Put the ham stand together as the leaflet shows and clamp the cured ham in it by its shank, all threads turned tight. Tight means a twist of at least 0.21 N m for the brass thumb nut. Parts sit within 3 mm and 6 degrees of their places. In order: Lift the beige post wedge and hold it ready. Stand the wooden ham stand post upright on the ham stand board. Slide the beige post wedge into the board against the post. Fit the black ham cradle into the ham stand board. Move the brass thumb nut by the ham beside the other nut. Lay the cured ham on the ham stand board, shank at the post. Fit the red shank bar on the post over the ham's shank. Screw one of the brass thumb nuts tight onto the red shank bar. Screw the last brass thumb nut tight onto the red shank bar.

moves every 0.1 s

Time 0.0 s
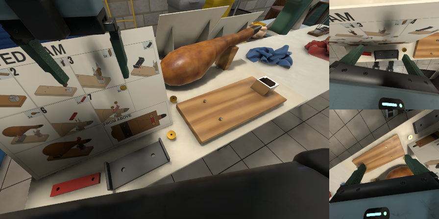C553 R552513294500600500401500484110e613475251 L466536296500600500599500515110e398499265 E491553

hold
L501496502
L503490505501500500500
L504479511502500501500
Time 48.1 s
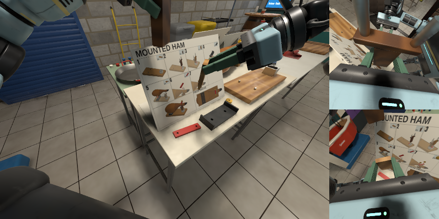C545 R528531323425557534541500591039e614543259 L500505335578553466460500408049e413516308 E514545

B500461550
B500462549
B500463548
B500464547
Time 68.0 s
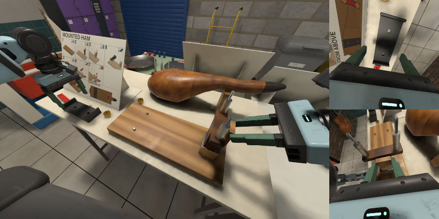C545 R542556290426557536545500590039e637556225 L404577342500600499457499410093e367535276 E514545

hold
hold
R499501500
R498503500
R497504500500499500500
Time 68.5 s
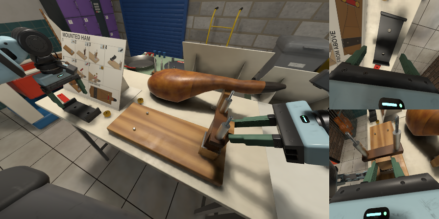C545 R542557290426557536544500590039e637556225 L403577343500600499457499410093e367535276 E514545

R496505501
R497506501
R498507500501500499500
R499509500
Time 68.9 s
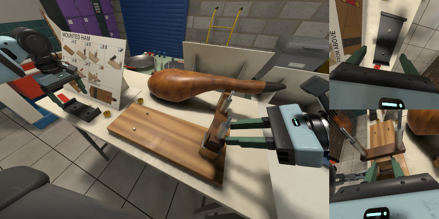C545 R540559290426557536544500590039e636557226 L403577343500600499457499410093e367535276 E514545

R500513500500500500500
R500517500
R500519500
R500518500
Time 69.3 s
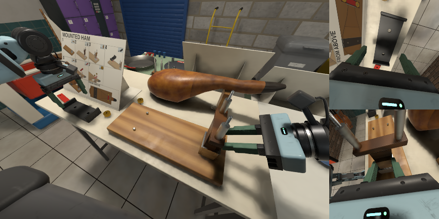C545 R540566291426557536544500590039e636560224 L403577343500600500457499410093e367535276 E514545

R500514500
R500509500
R500505500
hold
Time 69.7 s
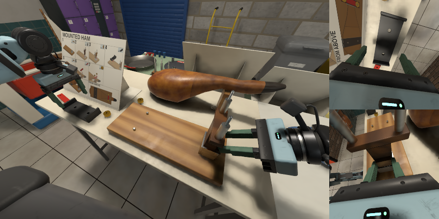C545 R540570291426557536544499590039e636562222 L403577343500600500457499410093e367535276 E514545

hold
R500500500500500500500
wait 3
R500500500500500500522
R500501500
hold
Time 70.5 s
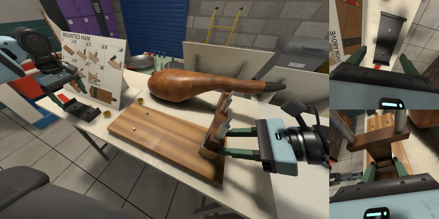C545 R540570291426557536544499590057e636562222 L403577343500600499457499410093e367535276 E514545

hold
hold
hold
R504498498 L500505499
R508494497499500499500 L501511498
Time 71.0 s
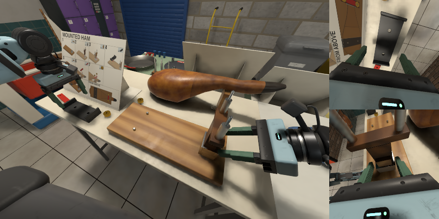C545 R541570290426557536544499590061e637561221 L403577342500600500457499410093e367535276 E514545

R515488497499500498500 L502519496
R522481500500501496500 L502526496501500500500
R527476510500502491500 L502528496
R529472523499503486540 L501525497
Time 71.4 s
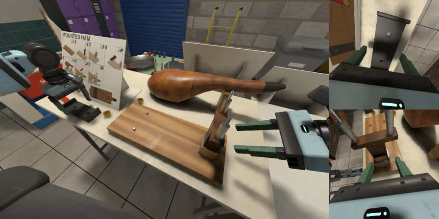C545 R550562291431562537545496589061e638556220 L404587341500600500457500410093e366538274 E514545

R526470537499504481540 L500517499
R521471547499505476540 L500510500500500500460
R513475552498505473532e472465563 L500505501500500500460
R505480556498506472500e463461563 L500502501500500500460
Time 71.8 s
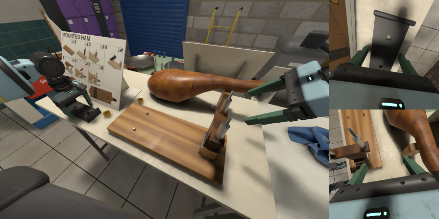C545 R559550310457581539547483587107e630545242 L405593341500600500457500410078e365539274 E514545

R496487557497506472500e454462560 L499500500500500500460
R488494557497505473500e446463555 L499500500500500500490
R481500555497505474500 L500500500500500500490
R476506552498505476500 L500500500500500500490
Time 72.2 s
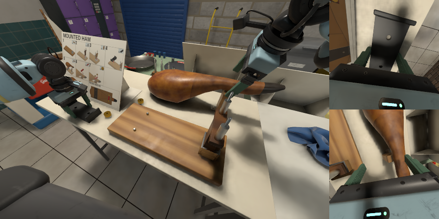C545 R555548334494593536544470584110e608530266 L405594341500600500457500410069e366540274 E514545

R473511547498503480500
R473511540499502486500 L500500500
R479510528500502492500
R487507517501501496500
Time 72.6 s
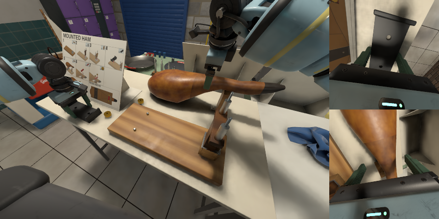C545 R545551349514593533541464584110e584525277 L405594341500600500457500410069e366540274 E514545

R494504509
hold
hold
R500501500
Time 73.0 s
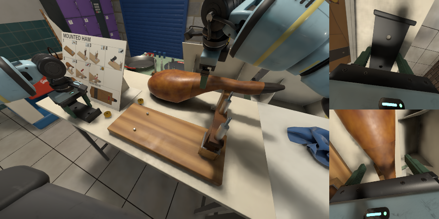C545 R542553353517593533540463584110e580525278 L405594341500600500457500410069e365540274 E514545

hold
hold
L500497500
L501492499500499500500
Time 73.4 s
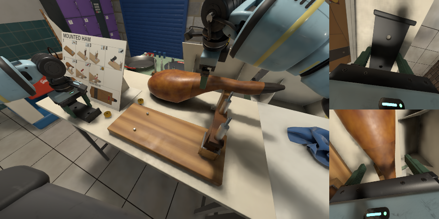C545 R542553353517593533540463584110e581525278 L405593341500600500457500410069e366540274 E514545

L505483498500496499500
L510475495500491499500
L519469491500484500500
L528467488500479500500
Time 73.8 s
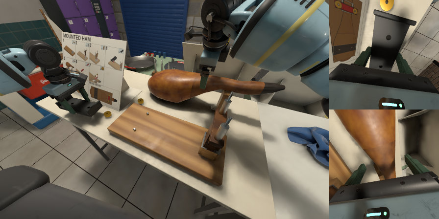C545 R542553353517593533540463584110e581525278 L409584339500600500470500405069e366538275 E514545

L535469486500474500500
L539474486500470500500
L543480486500467500500e514488516
L545487487500466499500e517486518
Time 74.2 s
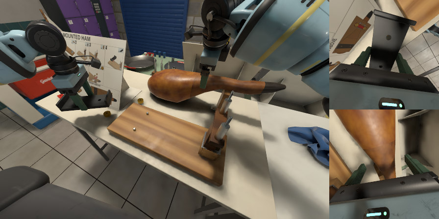C545 R542552352517593533540463584110e580525278 L426572332499600501513501401069e371533280 E514545

L547494489500465499500
L548501491500465499500
L548508493500465500500
L547513496500465499500
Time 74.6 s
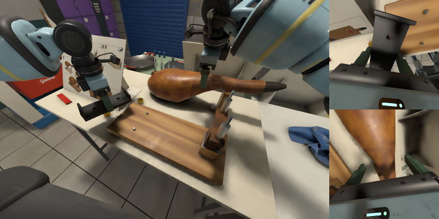C545 R542552352517593533540463584110e580524278 L449572328499600500566501425069e380528290 E514545

L543516498500468499500e527495521
L537516499500472499500
L526511500500480499500
L515508501500488500500
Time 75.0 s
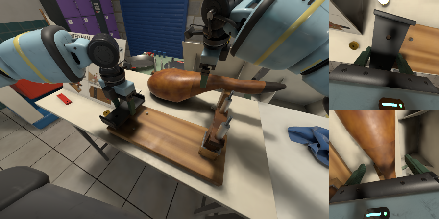C545 R542552352517593533540463584110e580525278 L463578327499600500589500454069e391527298 E514545

L506503501500494500500
L502500500
hold
hold
L503500498
